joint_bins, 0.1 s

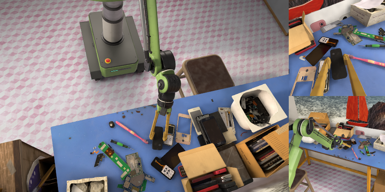R joints -3 54 139 -22 49 32, 1021 -14 43, 66 -24 -71, -34 -94 0, 44. Torso joints 211. Camera 1168 -255 983, -34 23 -91, 27 95 13

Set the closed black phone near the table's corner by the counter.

129 124 126 129 127 127 104 128
